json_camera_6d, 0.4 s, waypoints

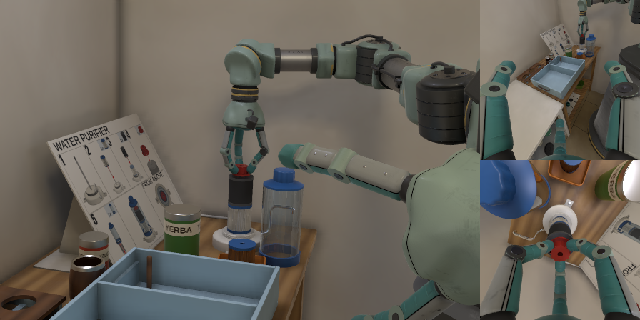R 4 14 1323, -4 97 22, -95 -11 31, 25, tips 0 -20 146, 18 10 146, -19 11 146. L 103 46 457, -38 6 92, 84 -39 37, 142, tips 0 82 147, 71 -41 147, -71 -41 147. Base. Camera 498, 4 -97 -22
{"right": {"position": [0.004, 0.014, 1.323], "rotation": [-0.324, 0.196, -0.926, -0.945, -0.110, 0.308], "gripper": 0.025, "thumb": [0.000, -0.020, 0.146], "index": [0.018, 0.010, 0.146], "middle": [-0.019, 0.011, 0.146]}, "left": {"position": [0.103, 0.046, 0.457], "rotation": [-0.385, -0.917, -0.103, 0.841, -0.395, 0.371], "gripper": 0.142, "thumb": [0.000, 0.082, 0.147], "index": [0.071, -0.041, 0.147], "middle": [-0.071, -0.041, 0.147]}, "base": [0.000, 0.000, 0.000]}

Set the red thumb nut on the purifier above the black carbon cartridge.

{"right": {"position": [0.004, 0.015, 1.323], "rotation": [-0.335, 0.193, -0.922, -0.941, -0.111, 0.319], "gripper": 0.040, "thumb": [0.000, -0.026, 0.146], "index": [0.025, 0.015, 0.146], "middle": [-0.026, 0.015, 0.146]}, "left": {"position": [0.102, 0.047, 0.457], "rotation": [-0.384, -0.918, -0.103, 0.841, -0.394, 0.372], "gripper": 0.142, "thumb": [0.000, 0.082, 0.147], "index": [0.071, -0.041, 0.147], "middle": [-0.071, -0.041, 0.147]}, "base": [0.000, 0.000, 0.000]}
